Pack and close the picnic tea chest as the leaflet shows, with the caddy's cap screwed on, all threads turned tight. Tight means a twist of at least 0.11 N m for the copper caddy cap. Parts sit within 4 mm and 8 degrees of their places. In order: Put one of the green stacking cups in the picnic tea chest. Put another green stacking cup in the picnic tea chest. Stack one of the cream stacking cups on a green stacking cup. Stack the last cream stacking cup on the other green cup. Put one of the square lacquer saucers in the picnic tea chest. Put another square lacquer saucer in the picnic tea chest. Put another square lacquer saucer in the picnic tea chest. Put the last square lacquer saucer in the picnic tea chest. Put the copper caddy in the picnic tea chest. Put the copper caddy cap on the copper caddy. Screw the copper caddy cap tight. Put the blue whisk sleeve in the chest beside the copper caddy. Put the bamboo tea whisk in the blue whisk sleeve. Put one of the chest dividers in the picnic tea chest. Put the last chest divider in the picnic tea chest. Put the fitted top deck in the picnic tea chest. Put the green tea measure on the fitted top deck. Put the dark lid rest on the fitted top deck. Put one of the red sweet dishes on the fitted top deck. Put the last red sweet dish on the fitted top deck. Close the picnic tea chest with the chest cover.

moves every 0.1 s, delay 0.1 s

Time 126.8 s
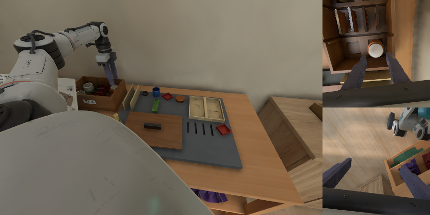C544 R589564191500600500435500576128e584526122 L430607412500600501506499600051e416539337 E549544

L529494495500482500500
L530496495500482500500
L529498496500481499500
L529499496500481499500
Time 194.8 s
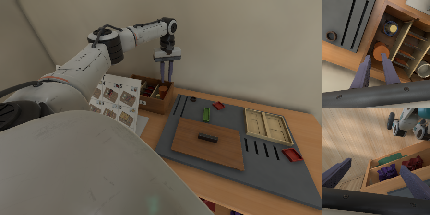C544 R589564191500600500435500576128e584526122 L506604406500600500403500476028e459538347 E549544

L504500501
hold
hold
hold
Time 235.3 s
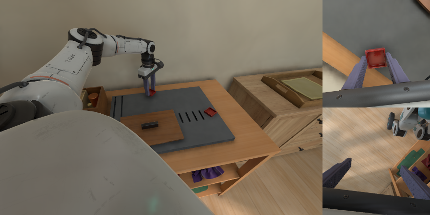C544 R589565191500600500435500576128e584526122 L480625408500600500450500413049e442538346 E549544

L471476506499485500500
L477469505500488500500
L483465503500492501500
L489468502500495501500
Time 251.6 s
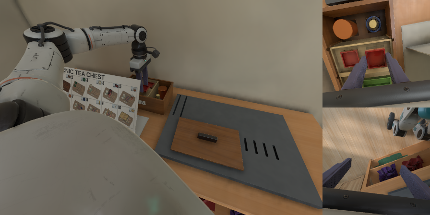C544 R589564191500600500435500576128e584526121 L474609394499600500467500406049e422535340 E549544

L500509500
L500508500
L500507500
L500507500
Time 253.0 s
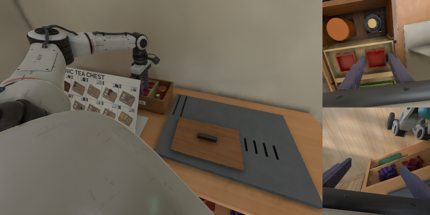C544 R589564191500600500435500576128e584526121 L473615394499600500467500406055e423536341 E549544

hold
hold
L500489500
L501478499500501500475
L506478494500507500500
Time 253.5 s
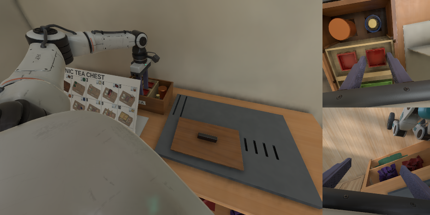C544 R589564190500600500435500576128e584526121 L474612394499600500466500406055e423536340 E549544

L512484489500514500500
L515490487500518500500
L515494486500519500500
L516496486500519500500
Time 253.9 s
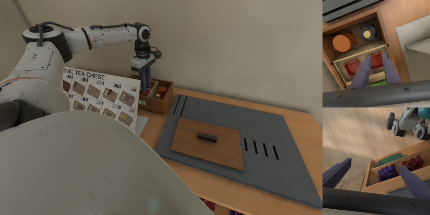C544 R589564191500600500435500576128e584526121 L479606390499600501447500415030e422535340 E549544

L516497486499519500500e506493502
L516498485499518501500e506494502
L516498485500518500500e505497502
L515499485500519500500
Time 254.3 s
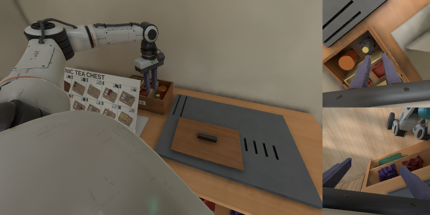C544 R589564191500600500435500576128e584526122 L486605383499600501425500434030e424533341 E549544

L515499486499519500500
L516500485499519500500
L516500486500518500500
L516499486500518500500
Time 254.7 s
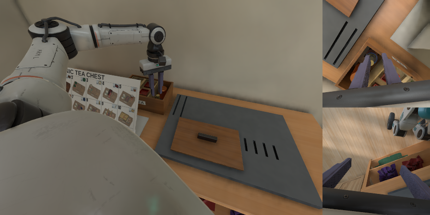C544 R589564191500600500435500576128e584527121 L493604377499600501409499458030e426532342 E549544

L516500486499519500500
L515500485499519500500
L515500485500519500500
L516500486500519499500
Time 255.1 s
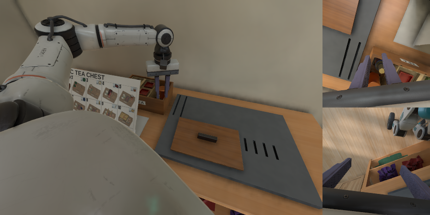C544 R589564191500600500435500576128e584527121 L499604370499600500401499486030e430532343 E549544

L516500486500518500500
L515500485500518500500e510494502
L515500486499519500500
L516500486499519500500
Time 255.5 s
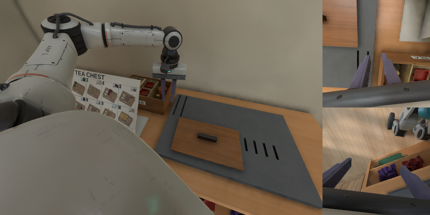C544 R589564191500600500435500576128e584526121 L506604364499600501401499515030e434530344 E549544

L516500485500518500500
L516500485500518500500
L515500486500519500500
L515500486499519500500
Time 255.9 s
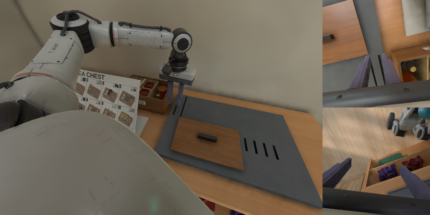C544 R589564191500600500435500576128e584526122 L513604358499600501409499542030e439529345 E549544

L516500486499519500500
L516500486500518500500
L515500485500518499500e514496501
L515500486500519499500e514494500
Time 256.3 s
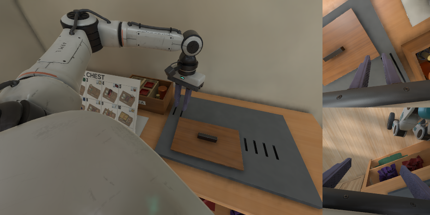C544 R589564191500600500435500576128e584526121 L520604351499600500425499566030e446528346 E549544

L516500486500519500500
L516500485499519500500
L516500485499518500500
L515501486500518500500
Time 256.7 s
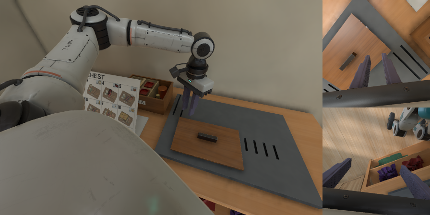C544 R589564191500600500435500576128e584526122 L527604345499600500448500585030e452526346 E549544

L515501486500519500500
L516502486500519500500
L516503486500518500500
L515503486500518500500
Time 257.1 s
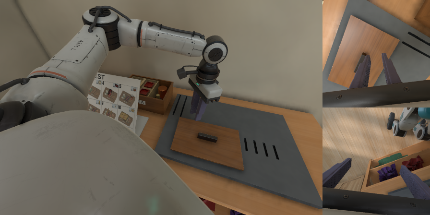C544 R589564191500600500435500576128e584526122 L534605338499600500474499597030e460527346 E549544

L515504486499519499500e516499498
L516506485499519499500
L516507485500519500500
L515509486500519500500
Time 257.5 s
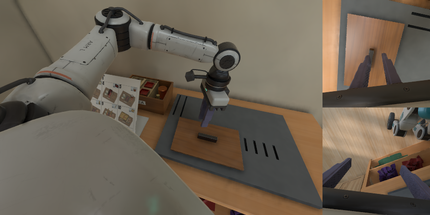C544 R589564191500600500435500576128e584526122 L541607332499600500503500600030e467527345 E549544

L515512487500518500500
L512516488500514500500
L509517491500510500500
L505511496500506499500
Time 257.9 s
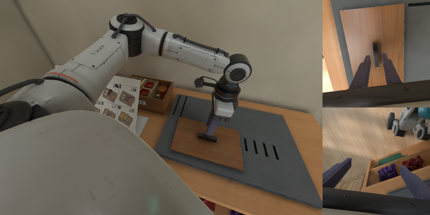C544 R589564191500600500435500576128e584526122 L547613326499600500527500596030e475530344 E549544

hold
hold
hold
L500508501
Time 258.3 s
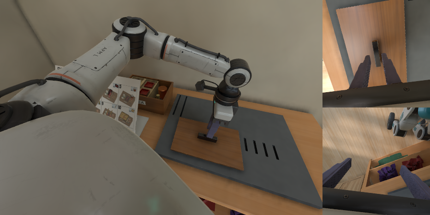C544 R589564191500600500435500576128e584526122 L547615326499600500531500595030e477531343 E549544

L500517501
L500521501e502506500
L500521501
L500518500
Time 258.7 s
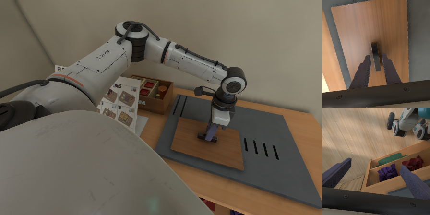C544 R589564191500600500435500576128e584526121 L547622326499600500531500595030e477534343 E549544

L500513500
L500506500500500499500
hold
hold
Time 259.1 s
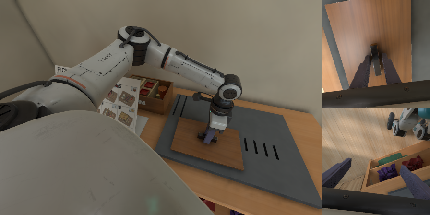C544 R589564191500600500435500576128e584526121 L547627326500600500531500595030e478536343 E549544

L500500500500500500470
hold
hold
hold
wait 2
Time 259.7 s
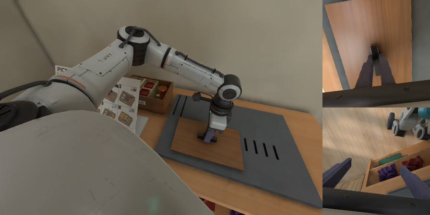C544 R589564191500600500435500576128e584526122 L547627326500600500531500595016e478536343 E549544

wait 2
L500489501
L500478503
L501465511
L499458520
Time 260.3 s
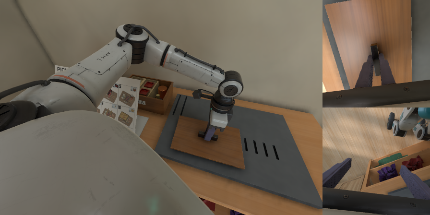C544 R589564190500600500435500576128e584526121 L547622326500600500531500595016e477535343 E549544

L497459531e487483501
L494464539e487485501
L490472546e486491502
L487479550e487495502
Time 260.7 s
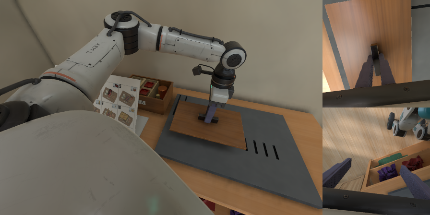C544 R589564190500600500435500576128e584526121 L546606339500600499531501595016e472528344 E549544

L484488551e486499502
L480494551e488503503
L476498549e487505503
L472499548501500500500e485503502
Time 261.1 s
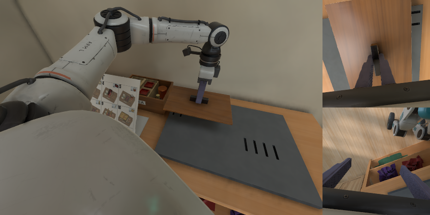C544 R589564191500600500435500576128e584526121 L539600362500600499531501595016e466528345 E549544

L467499545e483503502
L464498541e482503502
L460498537500501500500e479503501
L457498534e479503501
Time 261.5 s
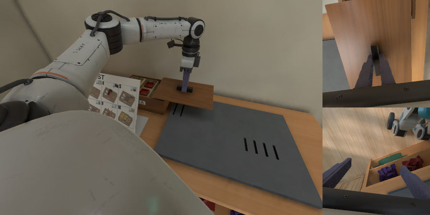C544 R589564190500600500435500576128e584526121 L525600381500600499531501595016e458530346 E549544

L453498530e475503500
L451498527e474502499
L450498523e473502498
L450498519501500501500e471504496
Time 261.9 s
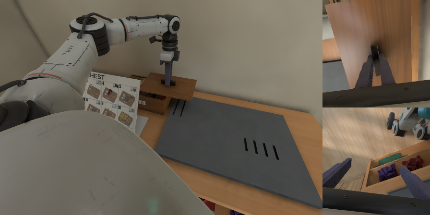C544 R589564190500600500435500576128e584526121 L504600395500600499532501595016e448531346 E549544

L451498515e473503496
L455498511e475503495
L464498507500500500500e479503495
L474498504e485501496
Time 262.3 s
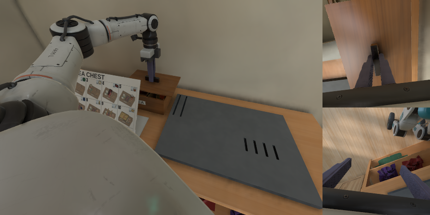C544 R589564190500600500435500576128e584526121 L483600403500600500532500595016e436533344 E549544

L486498502
hold
hold
hold
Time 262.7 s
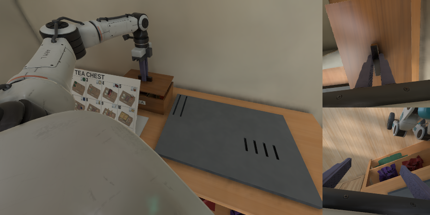C544 R589564190500600500435500576128e584526121 L476600404500600500533500595016e431533343 E549544

hold
hold
L499505499499500502500
L497510498498501504500
L498510498498501503500
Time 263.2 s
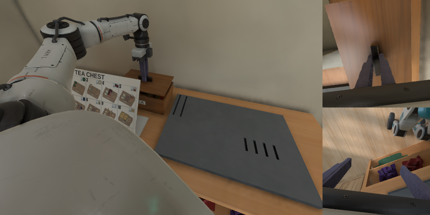C544 R589564190500600500435500576128e584526121 L476601404499600499532501595016e432533344 E549544

L500506500
L502503501
L505500502
L504503501502500498500
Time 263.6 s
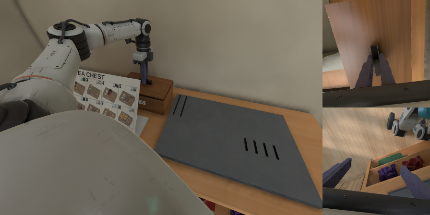C544 R589564190500600500435500576128e584526121 L475605404496600497533504594016e434534344 E549544

L501507499503500496500
L500505500502500496500
L500501500
hold
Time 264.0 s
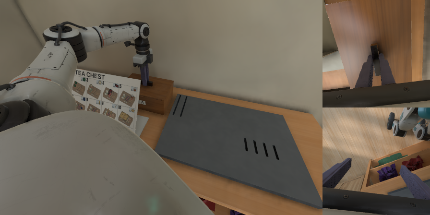C544 R589564190500600500435500576128e584526121 L476607404500600500533500594016e432536344 E549544

hold
L501501500501500500510
L501501500501500500505
L500501500500500500500
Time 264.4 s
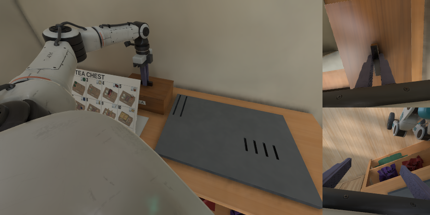C544 R589564191500600500435500576128e584526122 L476607404500600500533500594016e431536344 E549544

L500501500
hold
hold
hold
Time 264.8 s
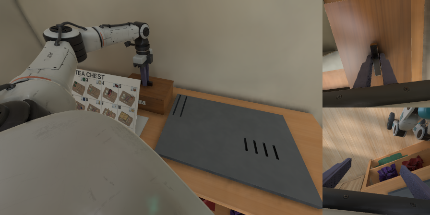C544 R589564191500600500435500576128e584526122 L476608404500600500533500594021e431536344 E549544

hold
L500488500500500500529
L500474499500500500540
L499463496500500500540
L498459491500500500540
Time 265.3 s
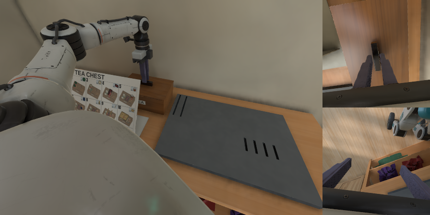C544 R589564191500600500435500576128e584526121 L476600404501600500533500594021e431534343 E549544

L497461478500500500540e482490492
L495469466500500500540
L493480460499500500540
L493489460499500501540
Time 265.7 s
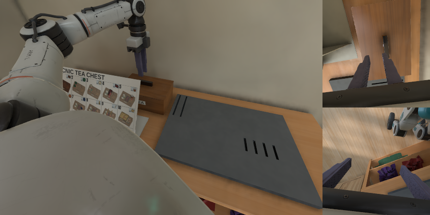C544 R589565191500600500435500576128e584526122 L474585393501600501533499594044e423532340 E549544

L494495467499500501540
L496498475499500500540
L498501486499500500540
L500501496499500500526
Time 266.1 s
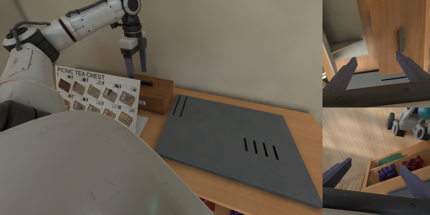C544 R589565191500600500435500576128e584526122 L472583380500600501533499594112e414535336 E549544

hold
hold
hold
hold
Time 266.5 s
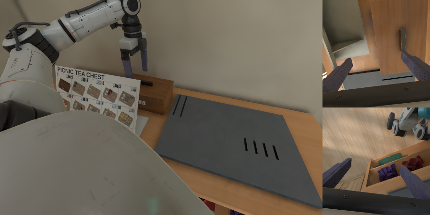C544 R589564191500600500435500576128e584527122 L472583379500600500533499594128e414535336 E549544

hold
hold
hold
hold
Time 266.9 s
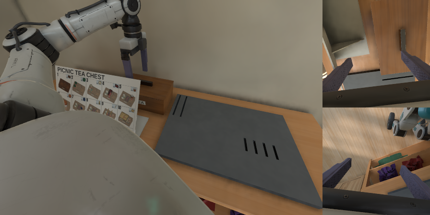C544 R589564191500600500435500576128e584527122 L472583379500600500533500594128e414535336 E549544

hold
hold
hold
hold
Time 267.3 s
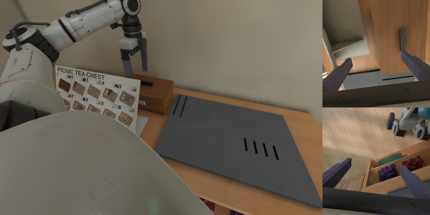C544 R589564191500600500435500576128e584527122 L472583379500600500533500594128e414535336 E549544

done
